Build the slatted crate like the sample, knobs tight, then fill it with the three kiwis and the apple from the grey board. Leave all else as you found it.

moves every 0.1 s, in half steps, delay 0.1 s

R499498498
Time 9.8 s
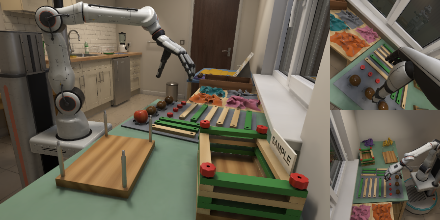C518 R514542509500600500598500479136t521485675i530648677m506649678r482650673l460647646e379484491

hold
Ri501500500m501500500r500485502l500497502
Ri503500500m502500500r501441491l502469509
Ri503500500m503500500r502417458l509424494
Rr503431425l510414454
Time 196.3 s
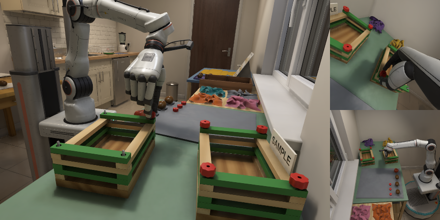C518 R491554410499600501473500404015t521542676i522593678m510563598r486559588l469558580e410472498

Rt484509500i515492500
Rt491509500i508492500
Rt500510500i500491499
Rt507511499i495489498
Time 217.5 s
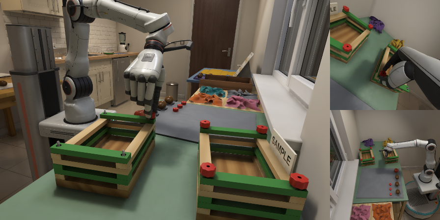C518 R491554410499600500473500404012t522545677i522592679m510563598r486559588l469558580e410472498

Rt486503500i514497500
Rt483508500i516493500
Rt488509499i511491499
Rt497509499i503491499
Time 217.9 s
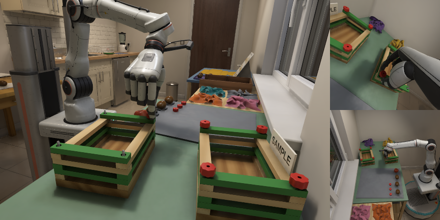C518 R491554410499600501473500404010t507545677i536590679m509563598r486559588l469558580e410472498

Rt506510499i497490498
Rt509511499i494489497
Rt510507500i495493498
hold
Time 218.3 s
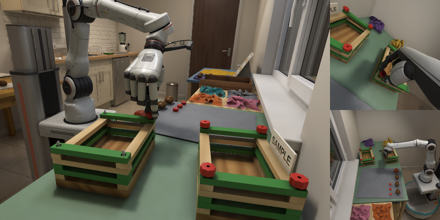C518 R491554410499600501473500404000t504553676i538581678m509563598r486559588l469558580e410472498

Rt510506499i495494498
Rt511506498i494494497
Rt512506498i493494497
Rt513507497i493492497
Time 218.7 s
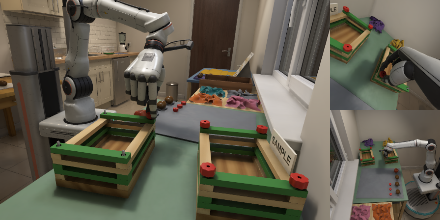C518 R491554410499600500473500404002t508551677i534585679m509563598r486559588l469558580e410472498

R498500501t512509497i493491497
Rt511510497i494490497
Rt510511497
Rt504499499i497501499
